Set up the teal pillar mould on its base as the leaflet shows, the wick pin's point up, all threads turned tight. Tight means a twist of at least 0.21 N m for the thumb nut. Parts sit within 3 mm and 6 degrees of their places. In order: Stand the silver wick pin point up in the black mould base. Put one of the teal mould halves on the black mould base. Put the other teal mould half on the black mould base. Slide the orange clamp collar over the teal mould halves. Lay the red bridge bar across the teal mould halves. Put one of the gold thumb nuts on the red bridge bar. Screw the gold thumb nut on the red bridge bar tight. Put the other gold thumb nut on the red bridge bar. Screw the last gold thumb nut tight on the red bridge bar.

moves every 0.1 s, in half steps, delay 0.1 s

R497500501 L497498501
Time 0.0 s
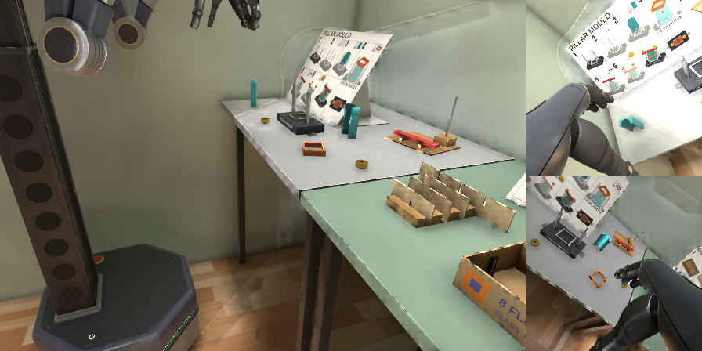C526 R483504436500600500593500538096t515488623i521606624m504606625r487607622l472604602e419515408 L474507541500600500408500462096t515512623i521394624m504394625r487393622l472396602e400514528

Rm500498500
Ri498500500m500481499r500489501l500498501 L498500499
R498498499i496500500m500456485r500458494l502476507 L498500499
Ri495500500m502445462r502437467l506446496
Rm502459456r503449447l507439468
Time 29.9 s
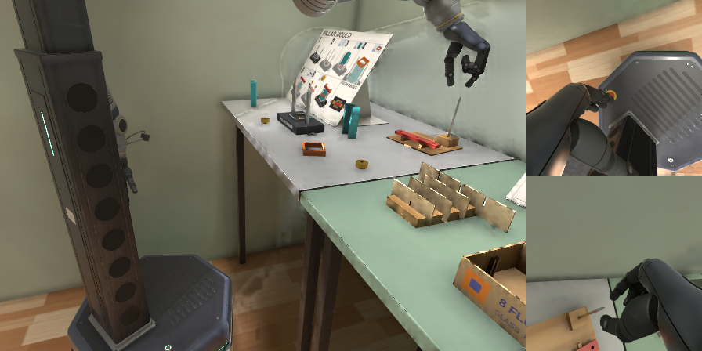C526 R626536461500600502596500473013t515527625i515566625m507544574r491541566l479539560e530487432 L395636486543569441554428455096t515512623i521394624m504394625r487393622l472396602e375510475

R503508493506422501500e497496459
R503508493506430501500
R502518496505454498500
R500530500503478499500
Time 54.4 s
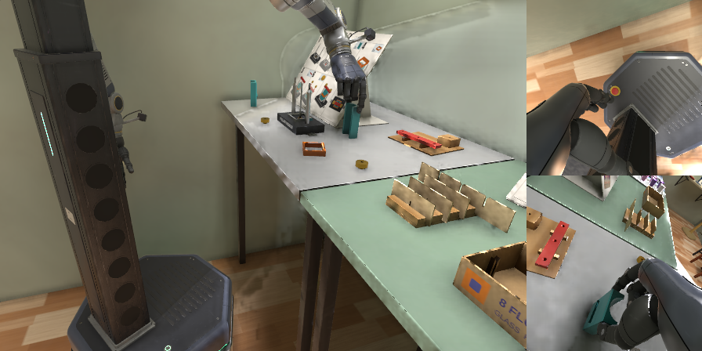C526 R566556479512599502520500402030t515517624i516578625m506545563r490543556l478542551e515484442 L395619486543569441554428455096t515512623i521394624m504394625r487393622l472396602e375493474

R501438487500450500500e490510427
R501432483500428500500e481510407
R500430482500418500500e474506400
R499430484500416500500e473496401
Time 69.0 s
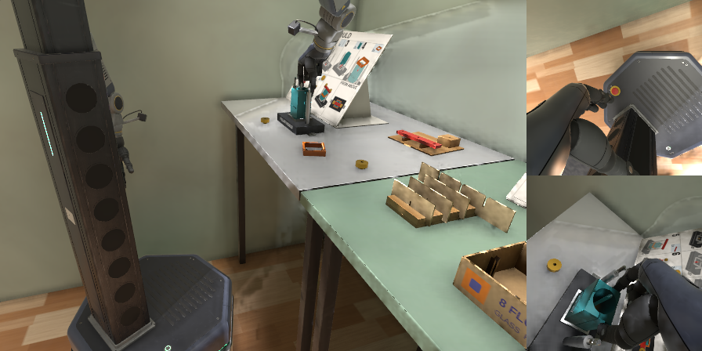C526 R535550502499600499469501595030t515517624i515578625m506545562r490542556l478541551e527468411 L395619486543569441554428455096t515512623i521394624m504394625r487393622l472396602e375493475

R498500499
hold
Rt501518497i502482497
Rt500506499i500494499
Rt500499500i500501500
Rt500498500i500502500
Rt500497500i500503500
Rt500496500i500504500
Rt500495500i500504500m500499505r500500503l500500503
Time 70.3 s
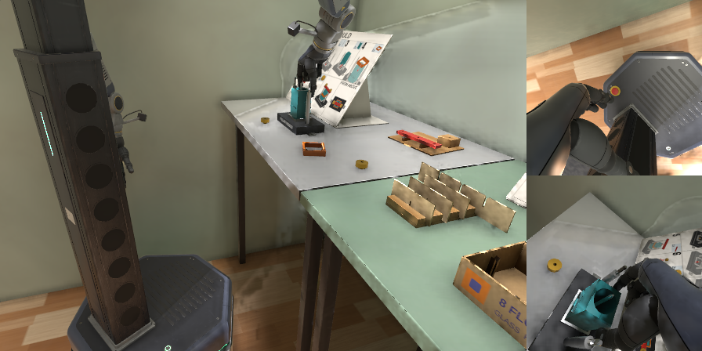C526 R535550502499600499469501595039t515510624i515584625m506544569r490541562l479540556e527468411 L395619486543569441554428455096t515512623i521394624m504394625r487393622l472396602e375493475

Rm500499504r500500502l500500502
Rr500500502l500500502
Rm500500501r500500502
R498494499r500499501
R498474499r500499501
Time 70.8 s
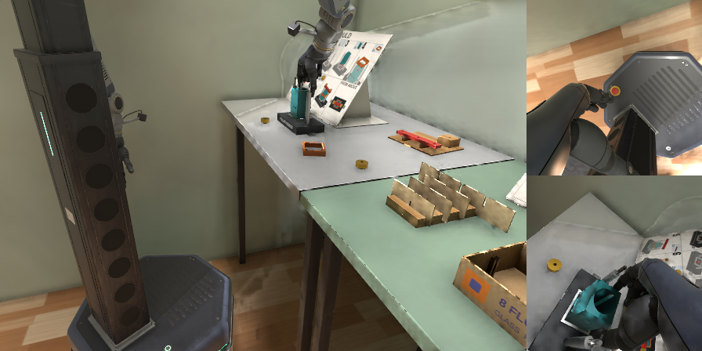C526 R535550502499600499469501595039t515510624i515584625m506543574r490541565l478540559e527468411 L395619486543569441554428455096t515512623i521394624m504394625r487393622l472396602e375493475

R498452499500502500500t500496500i500504500
R497432501500516500500t500488500i500513500
R494422499500532500500t501480499i501518499
R480436504500546500500t501482498i501517498e492486465
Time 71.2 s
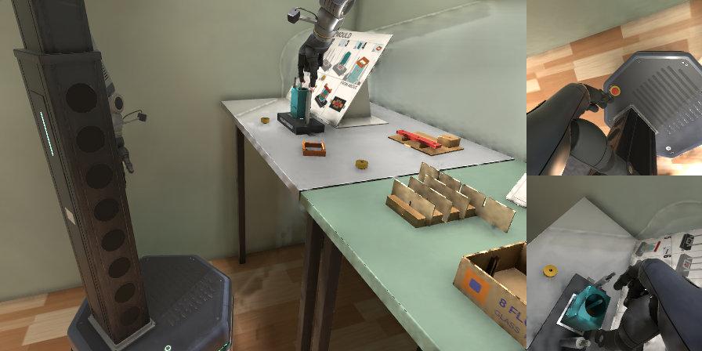C526 R535541502499600499474501597046t514505624i515589625m506544574r490540566l479540559e529463408 L395619486543569441554428455096t515512623i521394624m504394625r487393622l472396602e375493475

R471454511500554500500t500489499e460538472
R464464516500560500500e443568485
R459472521501564498500e432582504
R454478523501568498500e423590524
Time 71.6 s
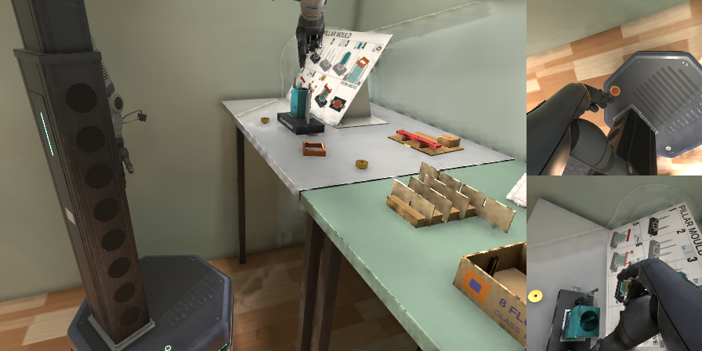C526 R530530504498600499513501599072t515487623i516605624m506544574r490540566l479540559e522468402 L395619486543569441554428455096t515512623i521394624m504394625r487393622l472396602e375493475

R451478524499572497500
R454478523499572497500
R458482520500562500500
R467488513498544499500
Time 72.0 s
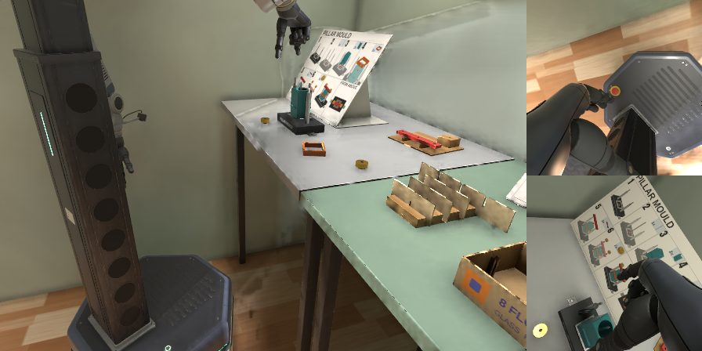C526 R520525509499600500561500579072t515488623i516606624m506544574r490540566l479540559e505487410 L395619486543569441554428455096t515512623i521394624m504394625r487393622l472396602e375493475

R482496505498522499500
hold
hold
hold
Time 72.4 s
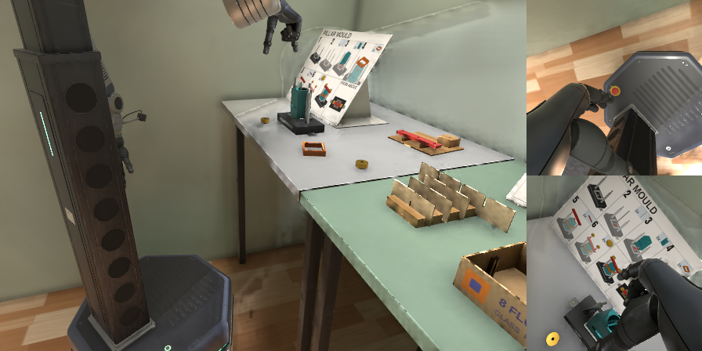C526 R516523511499600500577500564072t515488623i516606624m506544574r490540566l479540559e498493417 L395619486543569441553428455096t515512623i521394624m504394625r487393622l472396602e375493475

hold
hold
B499499499
B496491492
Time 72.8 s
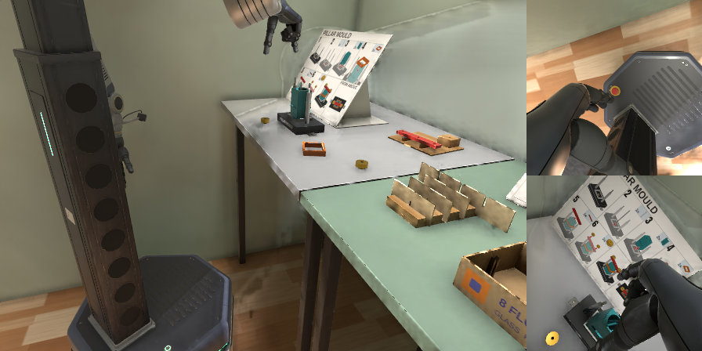C526 R516523511499600500576500565072t515488623i516606624m506544574r490540566l479540559e498493417 L395619486543569441553428455096t515512623i521394624m504394625r487393622l472396602e375493475

B491479481
B485466469
B480456459
B477450454
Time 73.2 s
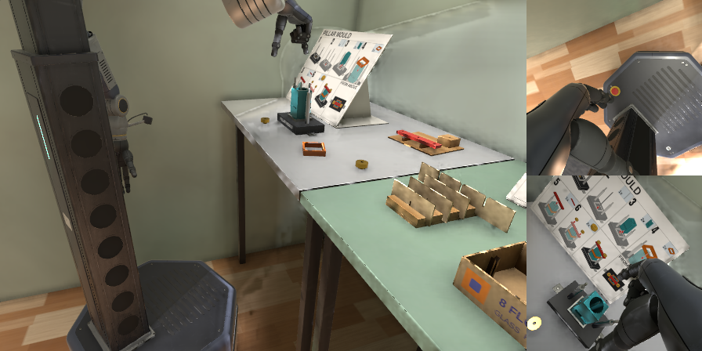C526 R525523494500600500581501559072t515488623i516606624m506544574r490540566l479540559e499492404 L402619477539568438550428452096t515512623i521394624m504394625r487393622l472396602e380493468

B476448452
R493498501 B478451454
B481458460
B485468470
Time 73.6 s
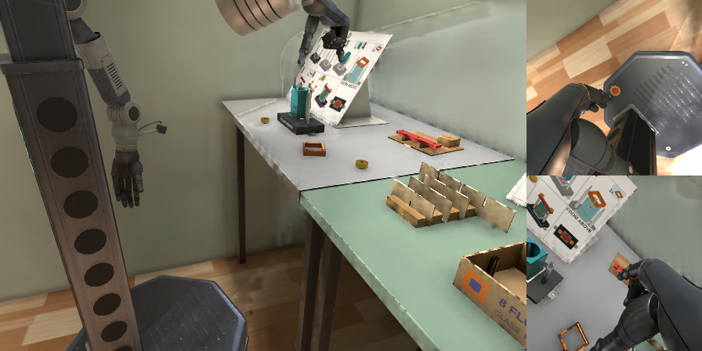C526 R539523453499600501588500547072t515488623i516606624m506544574r490540566l479540559e501492370 L415619455529569434543429445096t515512623i521394624m504394625r487393622l472396602e392493451

B491480482
hold
hold
hold
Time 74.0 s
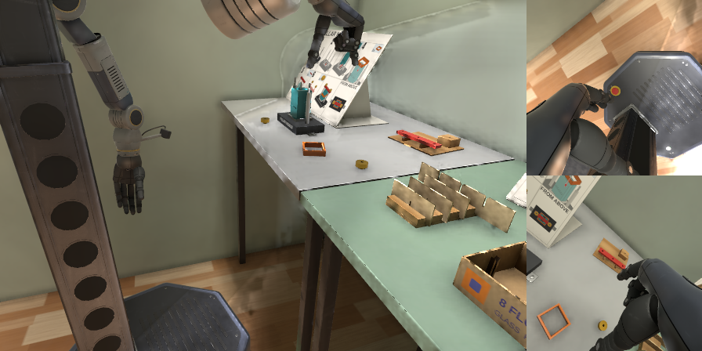C526 R542523440499600501590500543072t515488623i516606624m506544574r490540566l479540559e500493356 L418619448526569432540429443096t515512623i521394624m504394625r487393622l472396602e397493443

hold
hold
hold
hold
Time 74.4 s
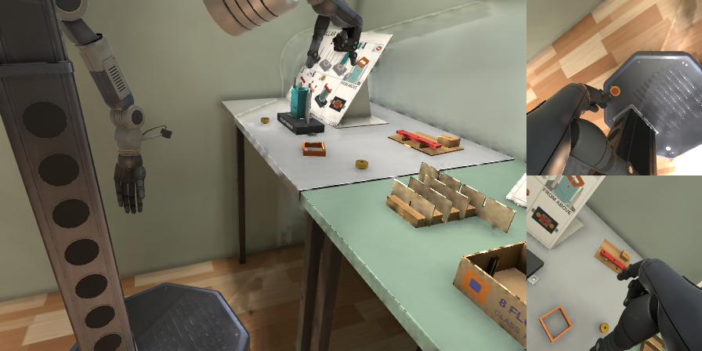C526 R542523442499600500590501543072t515488623i516606624m506544574r490540566l479540559e500493356 L419619449526569432540428443096t515512623i521394624m504394625r487393622l472396602e397493443

hold
hold
hold
hold
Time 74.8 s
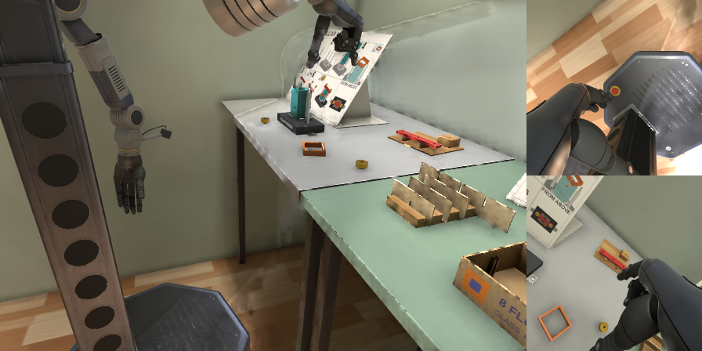C526 R542523442499600500590500543072t515488623i516606624m506544574r490540566l479540559e500492356 L419619449526569432540428443096t515512623i521394624m504394625r487393622l472396602e397493443

R499506497e500506500 L498506499e500506500
R499518497e500518500 L498518499e500518500
R498530499e500532500 L500530500e500532500
R497540501e500540500 L500542500e501540503
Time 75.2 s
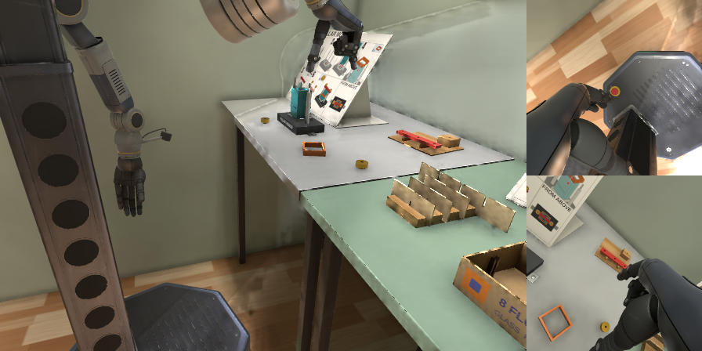C526 R542526441499600500590500543072t515488623i516606624m506544574r490540566l479540559e500494356 L418622449526569432540428443096t515512623i521394624m504394625r487393622l472396602e397495443

R497550501e498542499 L500552500e507546508
R498550499e497542496 L500550500e507546508
R499542497e498540499 L500542500e502542501
R498538499e500540500 L498538499e499540497
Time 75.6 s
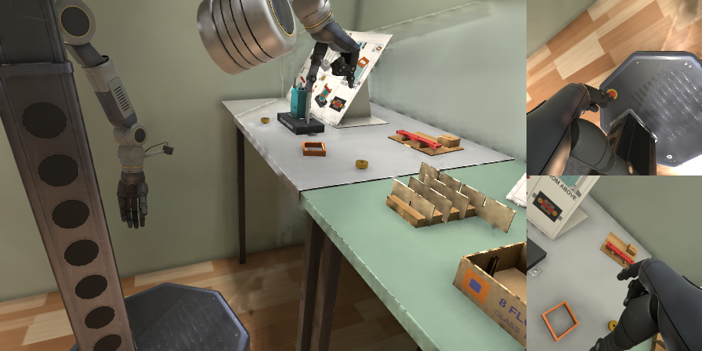C526 R542537442499600500590500543072t515488623i516606624m506544574r490540566l479540559e500503356 L419633449527569432540428443096t515512623i521394624m504394625r487393622l472396602e398505444

R498538499e502540501 L498538499e498540499
R498538499e500540500 L498540499e498540499
R498540499e500540500 L498542499e502542501
R498538499e500540500 L498540499e500540500
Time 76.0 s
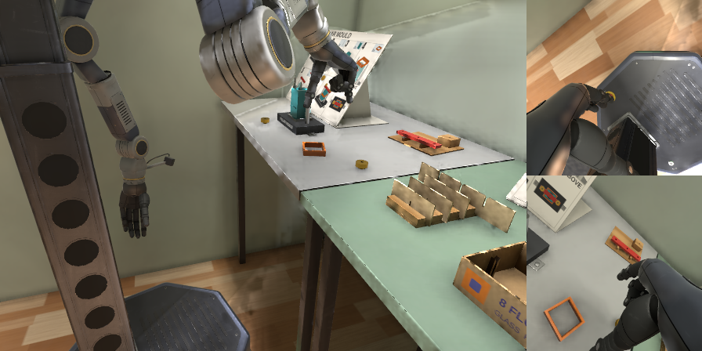C526 R542546442499600500590500543072t515488623i516606624m506544574r490540566l479540559e500512356 L419641449526569432540428443096t515512623i521394624m504394625r487393622l472396602e398514444

R500538500e500540500 L500538500e498538499
R500538500e500540500 L500538500e498538499
R498538499e500540500 L498538499e498540499
R498532499e502540501 L498534499e494536493
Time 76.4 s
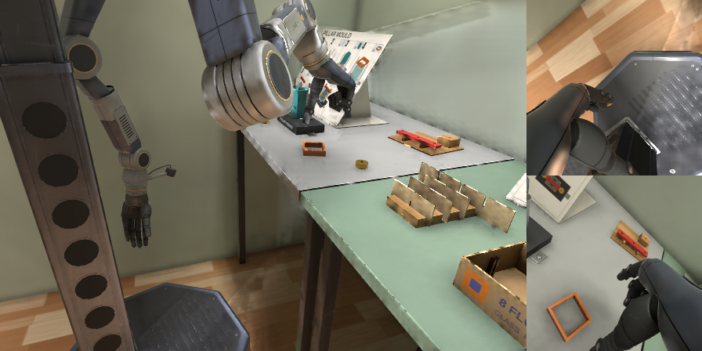C526 R542555442499600500590500543072t515488623i516606624m506544574r490540566l479540559e500521356 L419650449526569432540428443096t515512623i521394624m504394625r487393622l472396602e398522444

R498522499e503536504 L498522499e491528487
L500510500
L500502500
hold
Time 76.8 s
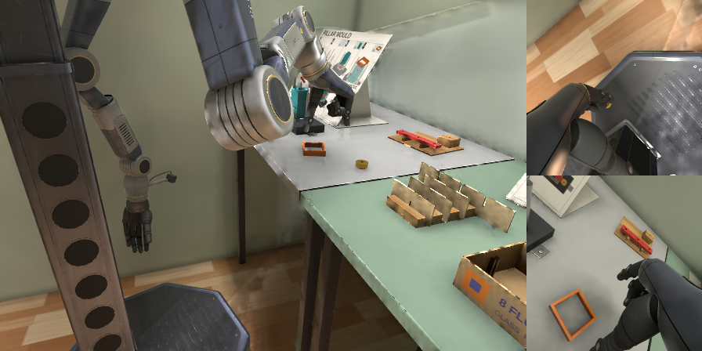C526 R542558441499600500590500543072t515488623i516606624m506544574r490540566l479540559e500528356 L419654449526569432540428443096t515512623i521394624m504394625r487393622l472396602e396528443

hold
hold
R497502501500502500500
R490508507500518500500
R483514512500534500500
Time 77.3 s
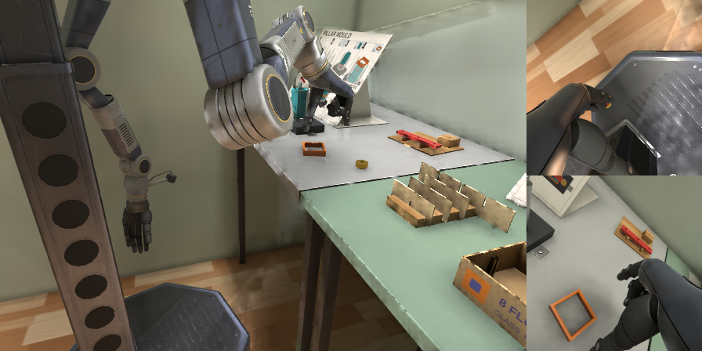C526 R542559442499600500591500542072t515488623i516606624m506544574r490540566l479540559e500528356 L419654449526569432540428443096t515512623i521394624m504394625r487393622l472396602e397528443

R477518516500546500500
R475522517499552497500e471520562
R475522515498546499500
R482518511500536500500
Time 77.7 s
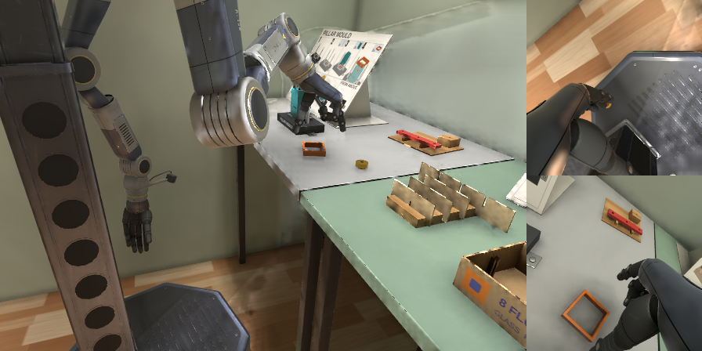C526 R538563445500600500599500511072t515488623i516606624m506544574r490540566l479540559e493533368 L419654449526569432540428443096t515512623i521394624m504394625r487393622l472396602e397528443

R490510507500522500500
hold
hold
hold
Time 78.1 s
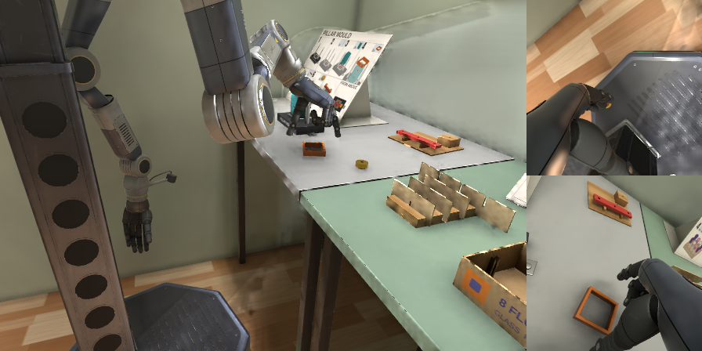C526 R535565447500600500600500493072t515488623i516606624m506544574r490540566l479540559e495533373 L419654449526569432540428443096t515512623i521394624m504394625r487393622l472396602e397528443

hold
Ri501500500m500500505r500500502
Ri503500501m499503523r500499515l501497507
Ri504500500m498526543r498510540l501501528
Ri504500500m498550543r496544553l497527547
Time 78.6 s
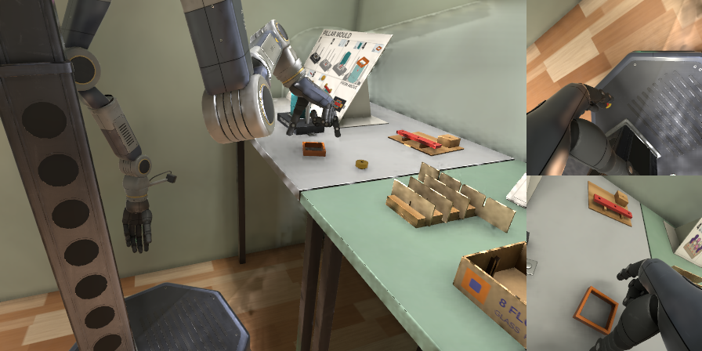C526 R535565447499600500600501493072t515488623i517606624m506543582r490539570l479539561e495533373 L419654449526569432540428443096t515512623i521394624m504394625r487393622l472396602e397528443

Ri503500500m499558526r496559539l492556538
Rm500534508r499554515l492557516
Rm500518500l496539496
Rr501513498l500517493
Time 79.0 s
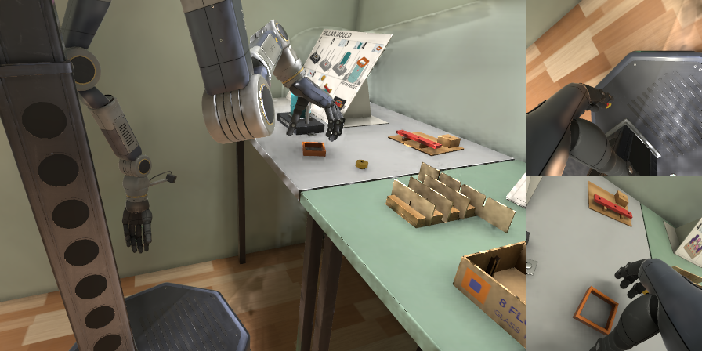C526 R535565447499600500600501493096t515488623i521606624m504600626r486594624l472586609e495533373 L419654449526569432540428443096t515512623i521394624m504394625r487393622l472396602e397528443

Rl501508496
Rt500503501i500499501m500499500r500501499l501501500
R500510500501500498500t500514501i500486501m500489500r500491500l500492504
R502530501t500515501i500485501m500487500r500488500l500492504
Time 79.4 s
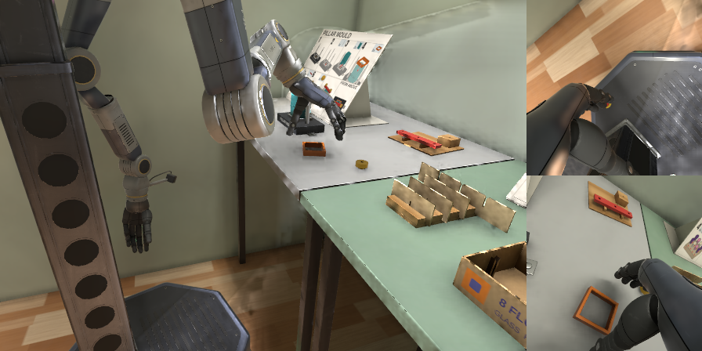C526 R535565447499600500600501493096t515488623i521606624m504606625r487606622l472603603e495533373 L419654449526569432540428443096t515512623i521394624m504394625r487393622l472396602e397528443

R502540501m500488500r500488500l500493503
R500538500t500505500i500499500m500498500r500493500l500496502
R498526499t501516500i500492501m500494500
R498510499498498499500t500501500i500499500m500498500
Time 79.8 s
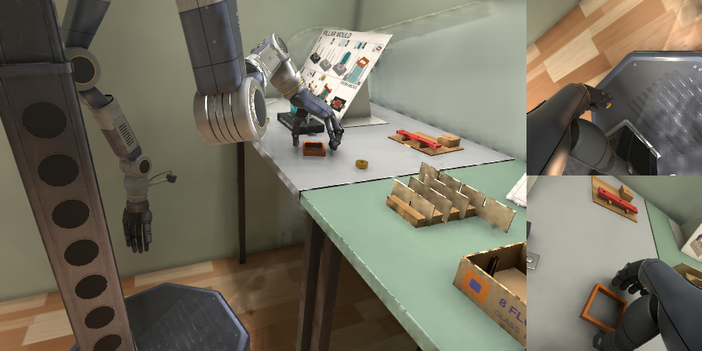C526 R536573447500600500600500493074t515503624i521591625m504592625r487593622l473592608e492534372 L419654449526569432540428443096t515512623i521394624m504394625r487393622l472396602e397528443

Rt500497500
Rt500496500i500501500m500499500l500498501
Rt500510500i500491500m500491500r500491500l500489501
Rt500511500i500488500m500488500r500489500l500487501
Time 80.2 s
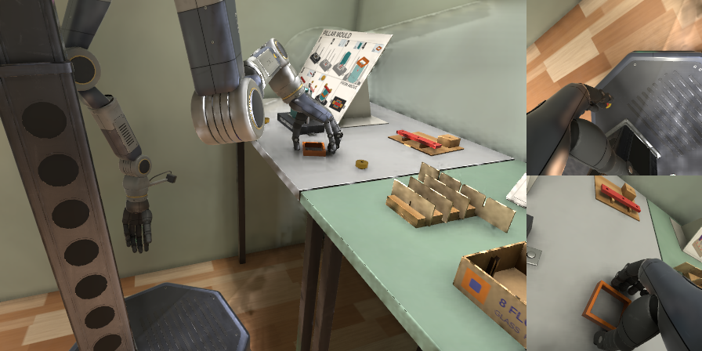C526 R536574447500600499600500494069t515505625i521589625m504590625r487592622l472592608e492534372 L419654449526569432540428443096t515512623i521394624m504394625r487393622l472396602e397528443

Rt500509500i500489500m500489500r500489500
Rt500505499i500498500m500499500r500494500l500498499
Rt501517497i499494499m500499499
Rt502528494i499489498m500496499r500496499l500501500
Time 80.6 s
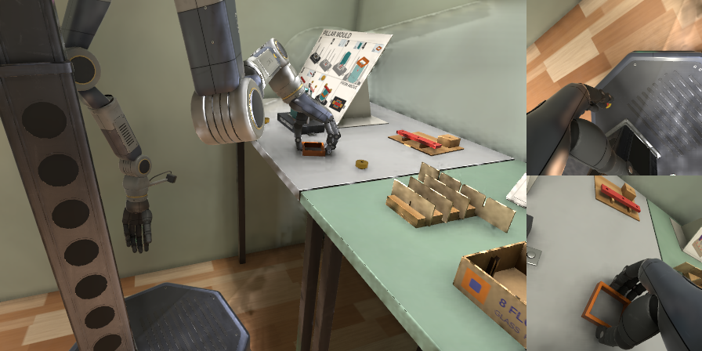C526 R536574447500600499600500494052t515513625i521580626m504580625r487580622l472579609e492534372 L419654449526569432540428443096t515512623i521394624m504394625r487393622l472396602e397528443

Rt501527494i500487498m500494499
Rt501528494i500483498m500490499r501495499l500497500
hold
hold
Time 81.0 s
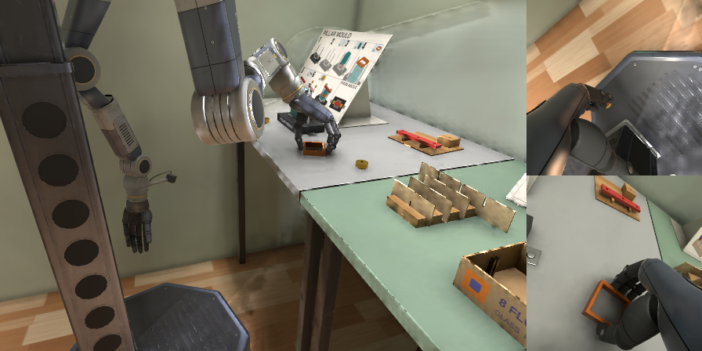C526 R536574447500600499600500494049t516516624i521580625m504580625r487580622l472578609e492534372 L419654449526569432540428443096t515512623i521394624m504394625r487393622l472396602e397528443

R498496499
R498478499
R500454500
R500428500501496498500e533492504
